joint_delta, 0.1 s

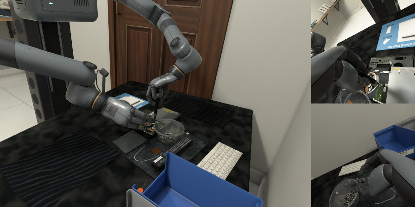R joints 36 50 -73 102 152 32 -16, 541 -29 638, 30 81 -50, 94 -35 1, 8, tips 16 29 123, 25 64 125, 6 44 75, -13 40 67. L joints 48 44 -63 82 106 -79 -103, 484 128 621, 0 -7 -100, 74 68 -5, 8, tips 16 -34 123, 24 -58 124, 6 -59 124, -14 -43 56. Torso joints 526. Base. Camera 883 -468 960, -50 74 -44, 81 59 7

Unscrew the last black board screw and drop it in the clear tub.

R498498501498495499502500t500500501i500499500m500500500r500500500 L577413431398484358275492t506464482i498519491m500520488r500500500 T502 B500500500
